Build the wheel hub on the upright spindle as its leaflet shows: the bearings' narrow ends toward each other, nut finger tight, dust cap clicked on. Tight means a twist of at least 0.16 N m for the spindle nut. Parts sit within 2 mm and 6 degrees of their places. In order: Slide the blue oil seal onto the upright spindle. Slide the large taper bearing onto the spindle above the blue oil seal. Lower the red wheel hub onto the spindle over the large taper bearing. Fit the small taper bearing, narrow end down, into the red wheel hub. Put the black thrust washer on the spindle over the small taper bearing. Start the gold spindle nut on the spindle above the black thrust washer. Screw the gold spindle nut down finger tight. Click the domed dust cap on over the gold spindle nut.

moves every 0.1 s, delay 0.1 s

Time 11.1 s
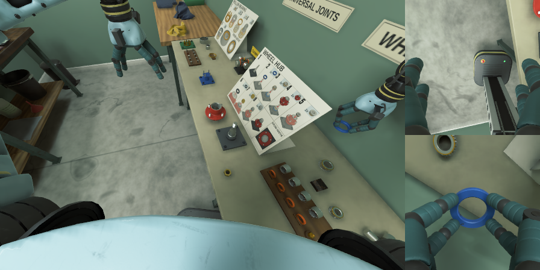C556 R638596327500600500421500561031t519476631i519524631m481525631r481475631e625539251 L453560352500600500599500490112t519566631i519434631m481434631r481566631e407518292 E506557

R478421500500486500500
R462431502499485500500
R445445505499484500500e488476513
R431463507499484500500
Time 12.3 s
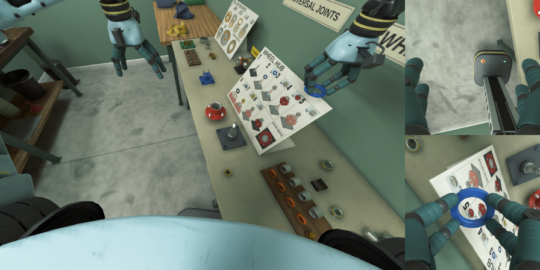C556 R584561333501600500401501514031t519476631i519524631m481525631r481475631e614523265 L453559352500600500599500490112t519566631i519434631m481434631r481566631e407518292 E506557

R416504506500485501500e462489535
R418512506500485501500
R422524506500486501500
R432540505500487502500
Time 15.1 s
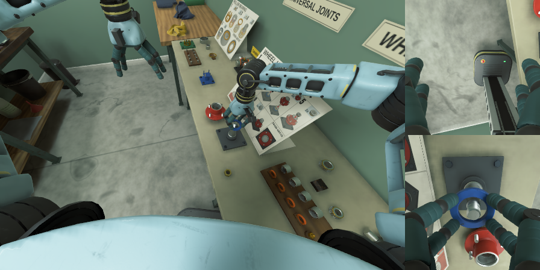C556 R538612338500600500403500476031t519476631i519524631m481525631r481475631e593536289 L453560352500600500599500490112t519566631i519434631m481434631r481566631e407518292 E506557

R501538498
R500535498
R500528498
R500520499
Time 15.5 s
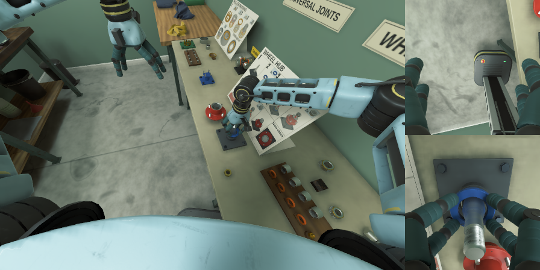C556 R538624338500600500403500476031t519476631i519524631m481525631r481475631e592541290 L453560352500600500599500490112t519566631i519434631m481434631r481566631e407518292 E506557

R501511499
hold
R501502499
hold
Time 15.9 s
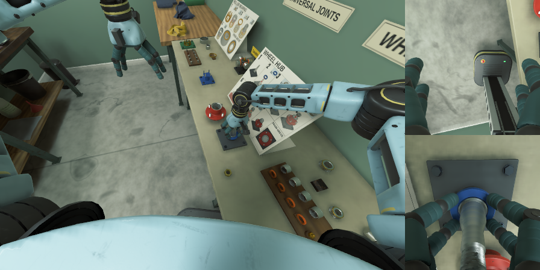C556 R538628338500600500403500476031t519476631i519524631m481525631r481475631e591544291 L453560352500600500599500490112t519566631i519434631m481434631r481566631e407518292 E506557

hold
R501500499
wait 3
Rt499512497i500481494m500480494r500519494
Rt499505498i500490497m500490497r500510497
Rt499495500i500503500m500502500r500497500
Rt499490500i500510500m500509500r500491500
Rt500488501i500511500m500510500r500489500
Rt500493500i500510500m500510500
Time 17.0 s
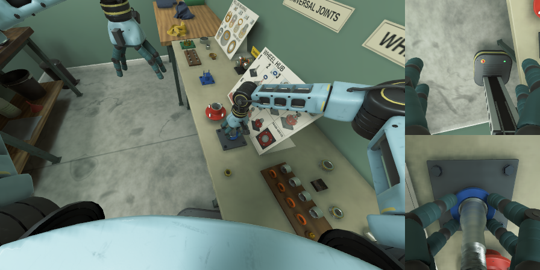C556 R538628338500600500403500476038t518472630i519527631m481527631r481473631e591544291 L453560352500600500599500490112t519566631i519434631m481434631r481566631e407518292 E506557

Rt500498500i500504500m500504500r500496500
Ri500501500m500501500r500499500
R500494499i500499500m500499500
R500483499r500501500
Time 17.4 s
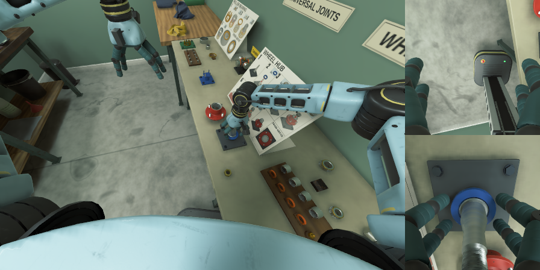C556 R538628338500600500403500476053t518466631i519535631m481535631r481465631e591544291 L453560352500600500599500490112t519566631i519434631m481434631r481566631e407518292 E506557

R501467499
R501447499
R504433495
R512431485
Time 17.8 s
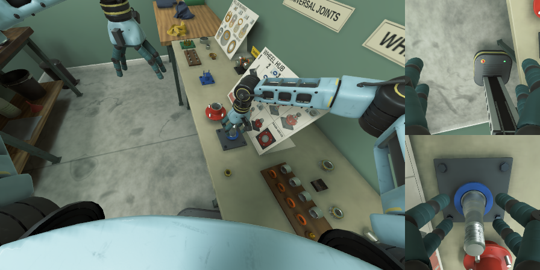C556 R538620338500600500403500476052t518466631i519534631m481534631r481466631e593540289 L453560352500600500599500490112t519566631i519434631m481434631r481566631e407518292 E506557

R525441471
R540461456
R551480444
R557494437
